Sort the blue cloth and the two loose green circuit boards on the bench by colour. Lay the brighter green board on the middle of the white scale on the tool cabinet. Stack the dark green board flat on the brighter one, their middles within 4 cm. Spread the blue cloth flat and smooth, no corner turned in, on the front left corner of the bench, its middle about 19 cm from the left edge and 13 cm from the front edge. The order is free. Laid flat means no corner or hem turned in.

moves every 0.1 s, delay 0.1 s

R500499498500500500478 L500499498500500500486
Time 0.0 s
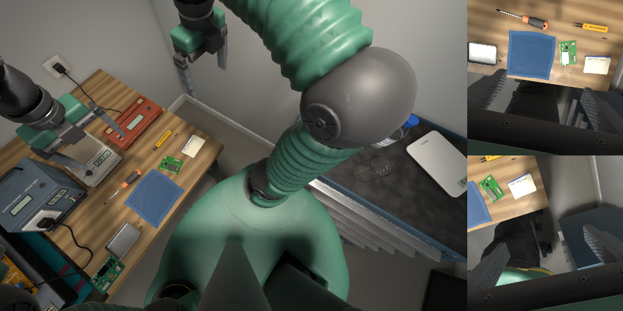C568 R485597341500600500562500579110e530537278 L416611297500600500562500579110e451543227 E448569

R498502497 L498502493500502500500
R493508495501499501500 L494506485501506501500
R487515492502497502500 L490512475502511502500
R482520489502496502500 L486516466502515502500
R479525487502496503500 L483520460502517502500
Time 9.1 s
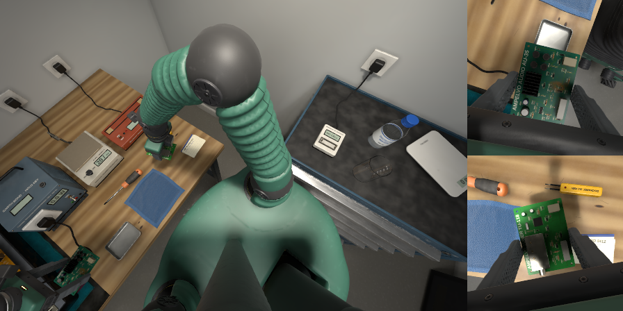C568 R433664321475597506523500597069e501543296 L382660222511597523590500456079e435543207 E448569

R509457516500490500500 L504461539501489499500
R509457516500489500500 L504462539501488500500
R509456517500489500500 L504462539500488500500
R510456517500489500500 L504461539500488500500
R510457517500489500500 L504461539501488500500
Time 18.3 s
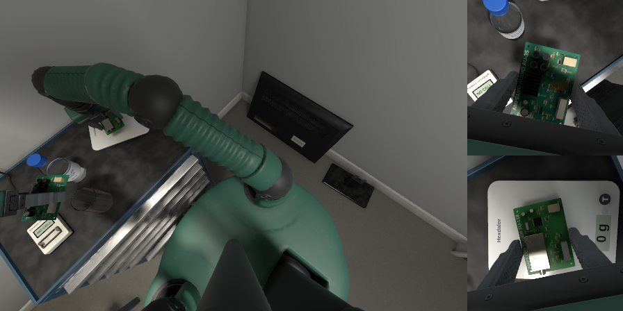C568 R386652343485597521580500560069e468569302 L386615268499597526600500503079e453538209 E448569

hold
R502498500
hold
hold
R501499500
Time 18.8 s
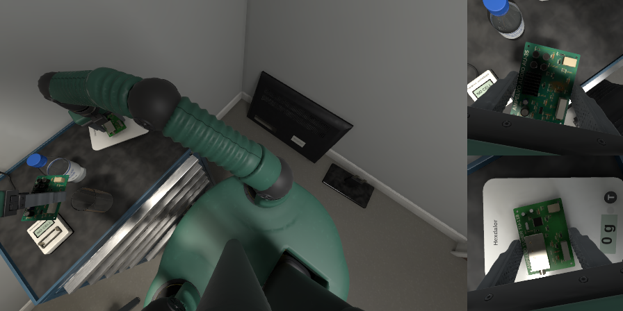C568 R385655343485597521580500560069e467570302 L386615268499597526600500503079e453538209 E448569

R502502500
R502504500
R502504500
R501504500
R501504500
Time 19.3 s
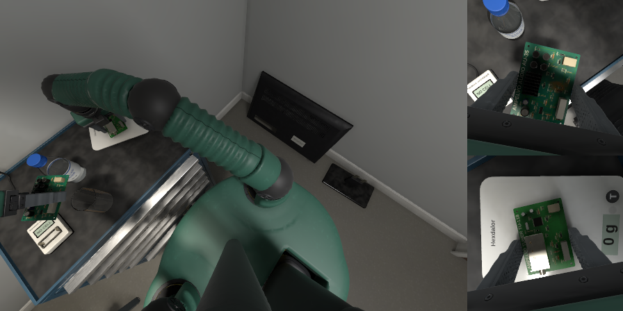C568 R385658343485597521580500560069e467571302 L386615268499597526600500503079e453538209 E448569

R501504499
R502504499
R502504500
R502498500
hold
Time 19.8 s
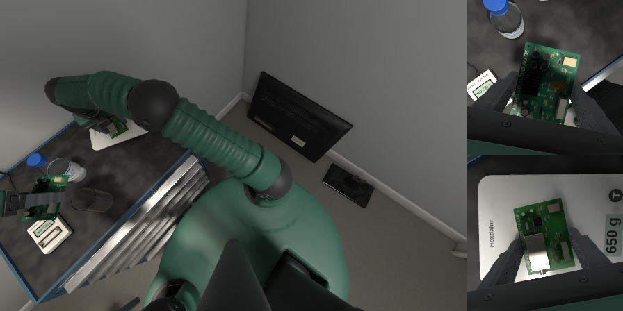C568 R385659343484596521580500560069e466571302 L385615268499597526600500503079e453538209 E448569

hold
hold
hold
hold
R501499500500500500523
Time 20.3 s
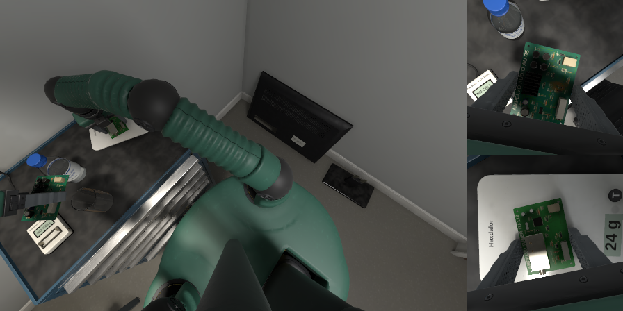C568 R385659343485597521580500560069e466571302 L386615268499597526600500503079e453538209 E448569

hold
R502498500
hold
hold
hold
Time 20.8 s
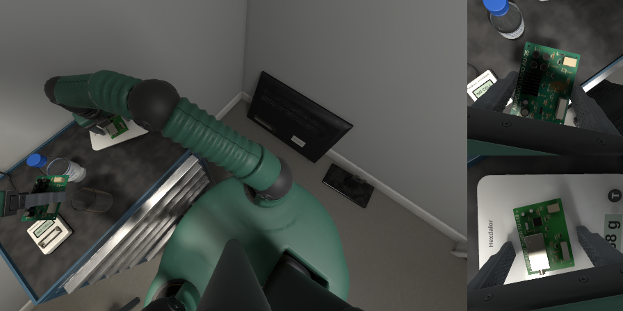C568 R385659343485597521580500560092e466571302 L386615268499597526600500503079e453538209 E448569

R501488500
R502476499
R504463499500499500500
R508454499499497500500 L502498501
R516452499499492499500 L502499511500497500500
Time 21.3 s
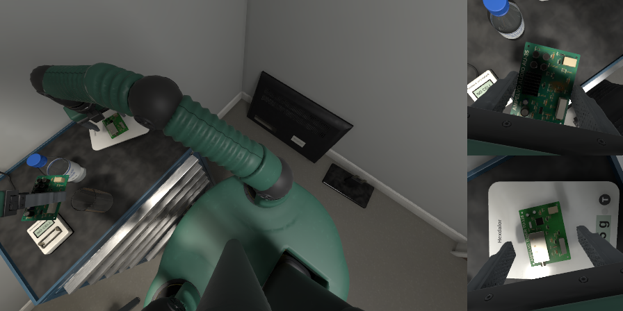C568 R386648343484597520579500561092e468569301 L386615268499597526600500503079e453538209 E448569

R524455499498488498500 L501500523500495500500
R530463499497485497500 L501501537500492501500
R533471499497482497500 L500502548500489501500
R535475499497481496500 L500503554500488500500
R536475499497482496500 L501503556501487500500
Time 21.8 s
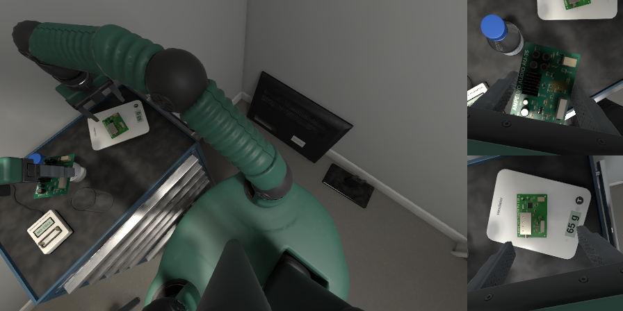C568 R399629342483598513561500579092e481556302 L385616285496597525599500517079e448540215 E448569

R535476499497482496500 L500506556501487501500
R535478498498481495500 L500510555501487501500
R536482498498481495500 L500515553501488501500
R536487498498482495500 L499520551501488501500
R536491498498482495500 L499523550502489501500
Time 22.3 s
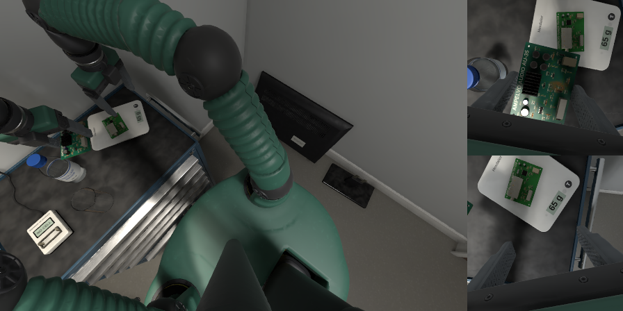C568 R417618341487599505532500595092e493548302 L385622313490597523592500539079e439549233 E448569

R535494498499482495500 L499525549502489501500
R535495498499482495500 L500527546501489500500
R535496498499482495500 L500530541501490500500
R534496499500482495500 L499532533501492501500
R532496498500483496500 L499533524501495501500
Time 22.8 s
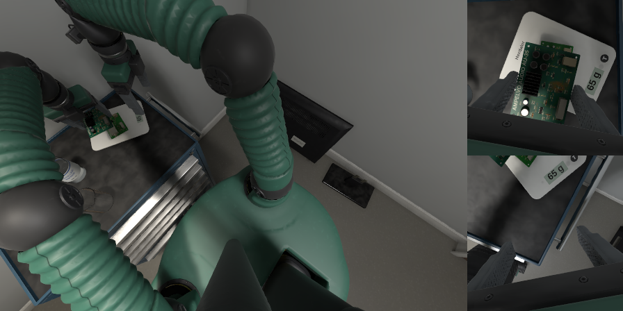C568 R435616341495600500499500600092e503543298 L385638337486597521583500556079e434566253 E448569

R526495498500486496500 L499532514501497501500
R520496498501490497500 L499529507501498500500
R511497498501495498500 L499522503
R504498498500498499500 L499515500
L500510499
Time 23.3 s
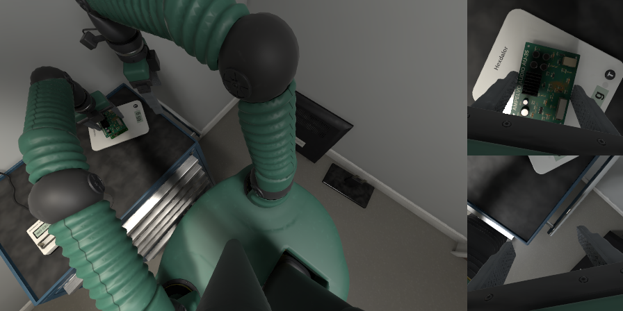C568 R445615341499600500480500598092e509541295 L384653344485597521580500560079e433578261 E448569

R500499498 L500508498
hold
hold
hold
hold
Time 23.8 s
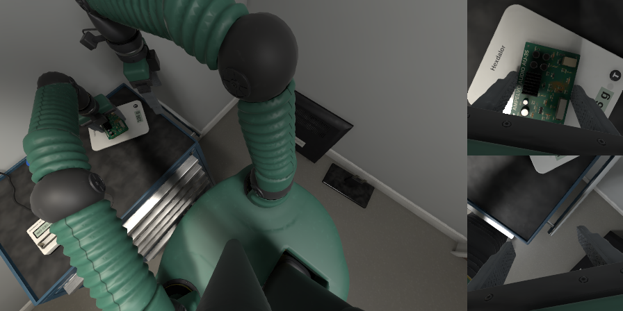C568 R445615341500600500480500598092e509541295 L384656344485597521580500560079e433579262 E448569

hold
hold
R500498497
hold
hold
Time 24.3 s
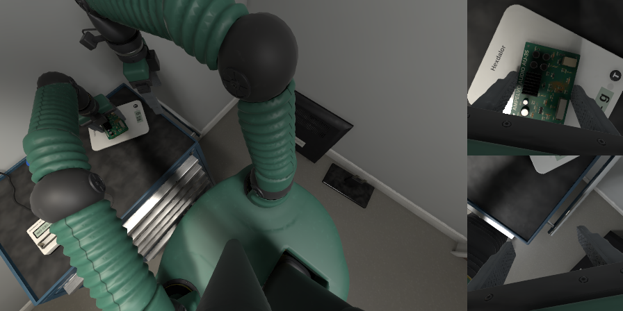C568 R445615340500600500480500598092e509541295 L384656344485597521580500560079e433579262 E448569

L500498498
hold
hold
L501498498500499500523
hold
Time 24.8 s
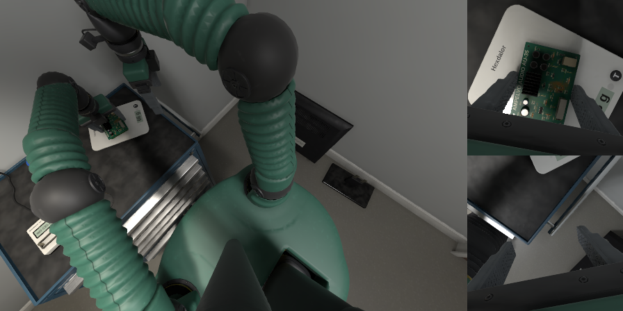C568 R445615340500600500480500598092e509541295 L384656344485597521580500560080e433579262 E448569

hold
L500499498
L500494498
L500484498
L501471497500501500500
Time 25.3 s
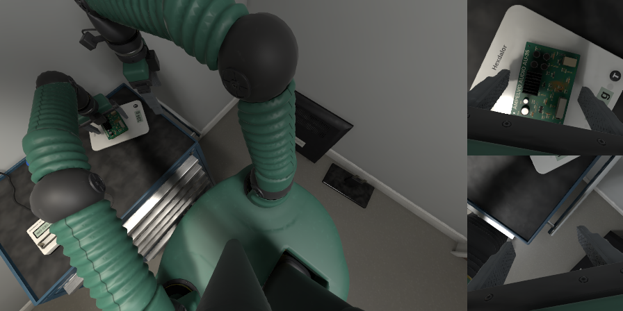C568 R445615340500600500480500598092e509541295 L384654344485597520580500560102e433578262 E448569

L501460494
L501455486499503500500
L501455476498505499500
R500499498 L502461465497507498500
L503468456497509497500
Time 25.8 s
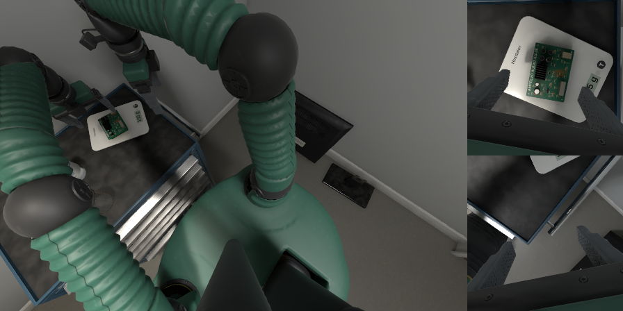C569 R445615340500600500480500598092e509541295 L384634337486597520583501556102e433571257 E448569

L502473451496511497500
L502475450495511497500
L503478449495511498500
L503480449495511498500
L503483447495512498500
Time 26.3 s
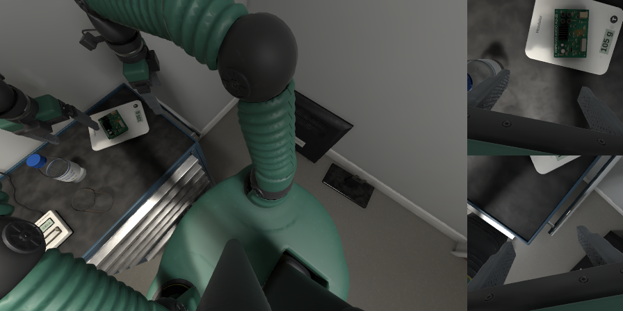C568 R445615340500600500480500598092e509541295 L385621313493599515592501539102e436554240 E448569

L502486446494512498500
L502490445494512498500
L502493444494512498500
L502495445494512498500
L502496447494511499500
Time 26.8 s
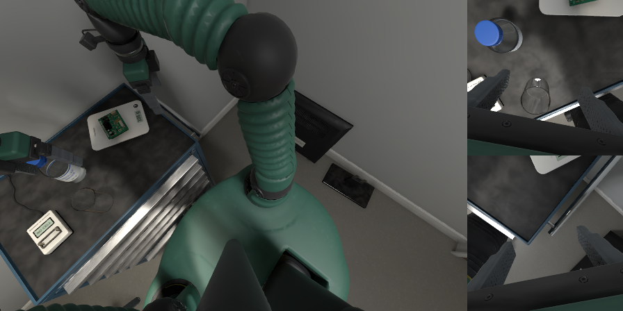C568 R445615340500600500480500598092e509541295 L386616285498600507598501518102e441545225 E448569

L502496454495510499500
L502497463496508499500
L501498475497506499500
L501498488
hold
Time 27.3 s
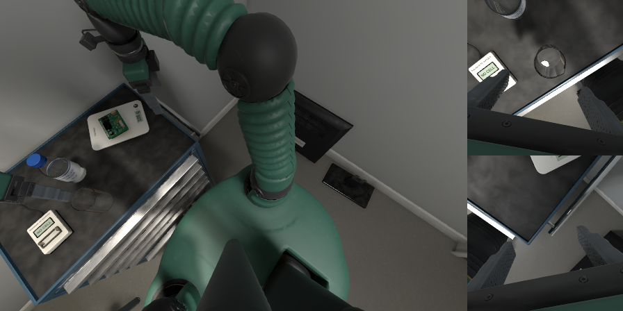C568 R445615341500600500480500598092e509541296 L386614266500600501600500503102e446541216 E448569

hold
hold
L501499499
R501498499
hold
L501499500
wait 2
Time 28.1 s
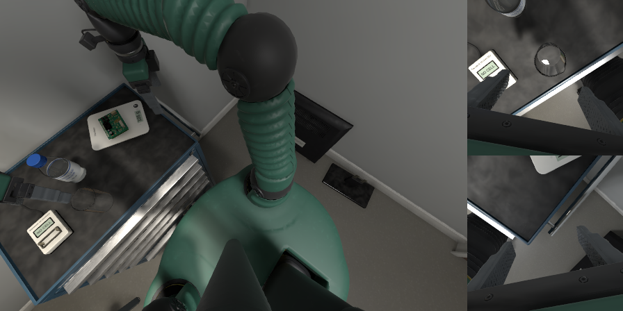C568 R445615341500600500480500598092e509541295 L386615266500600501600500503102e446541216 E448569

hold
B499503504
B497512514
B493524529
B489535544
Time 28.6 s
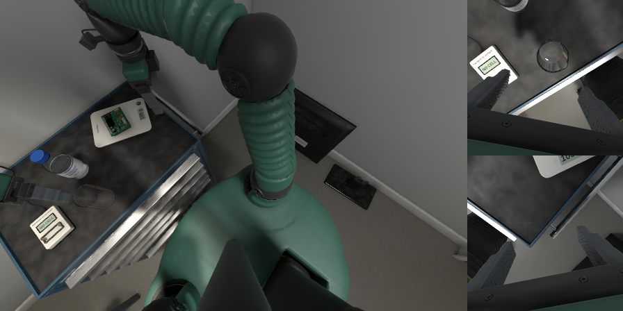C569 R444615340499600499480501598092e508541293 L385614265500600500600500503102e445541215 E448569

B486544555
L496500490501500500500 B484551563
B483554568
B483554569
B483551565
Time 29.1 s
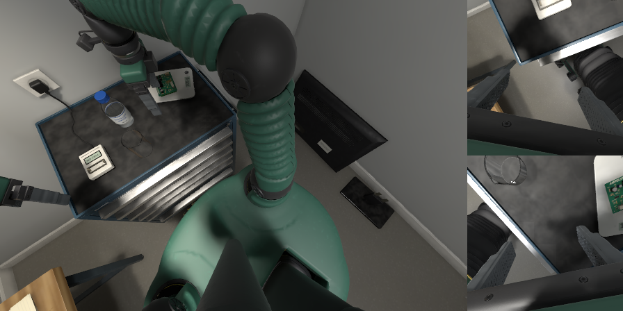C568 R444615339500600500480500598092e512541297 L386615265500600500600500503102e448541220 E448569

B485545558
B488536548
B492526535
B496515519
B499505508
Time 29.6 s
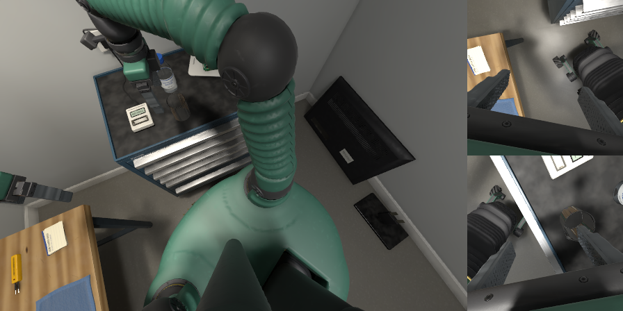C568 R446614342500600501480499598092e512541300 L387615268500600501600500503102e449541221 E448569

B502500507
B504500515
B507501524
B509501533
B511501542
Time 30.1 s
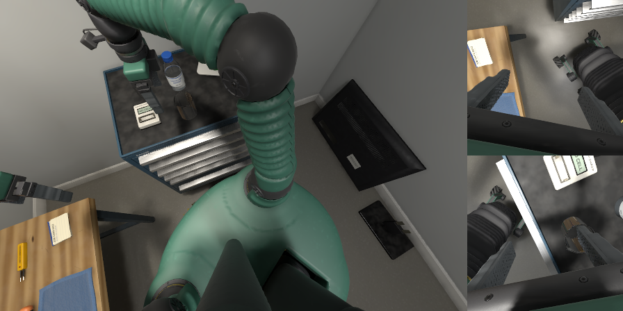C569 R444615341499600500480500598092e509541294 L386614266499600500600501503102e446541216 E448569

B512502549
B514501556
B516501562
B518501567
B518501572
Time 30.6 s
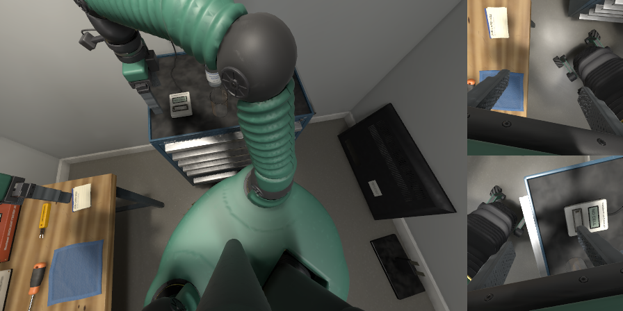C568 R444615341500600500480500598092e511541295 L386615266500600500600500503102e447541217 E448569

B519502576
B520502578
B521502579
B520502580
B520503580
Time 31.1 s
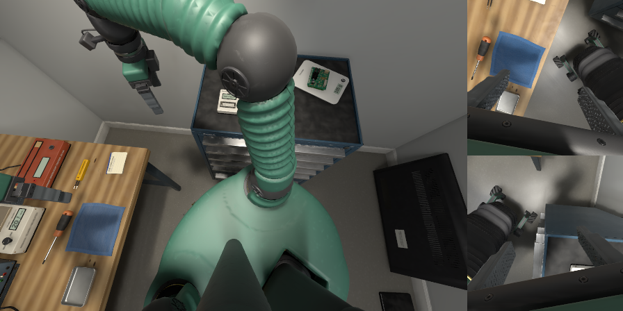C568 R445615340500600500480500598092e511541294 L386615266500600500600500503102e447541217 E448569

B520502578
B519502575
B518502572
B517502567
B516501562
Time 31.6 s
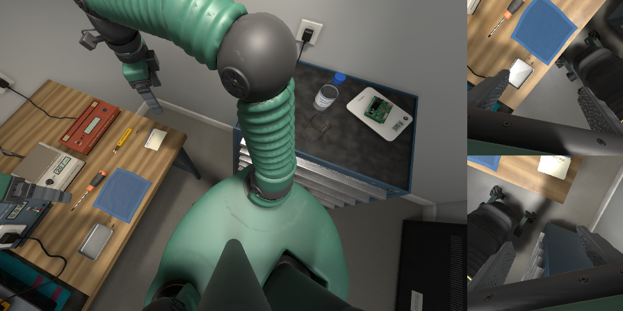C568 R445615340500600500480500598092e511541294 L386615266500600500600500503102e447541217 E448569

B514501556
B513501549
B511501541
B508500533
B506500525
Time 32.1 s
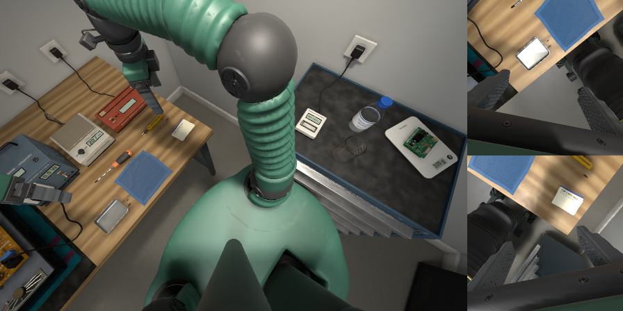C568 R445615340500600500480500598092e510541295 L386615266500600500600500503102e447541216 E448569

B504500516
B502500507
hold
hold
hold
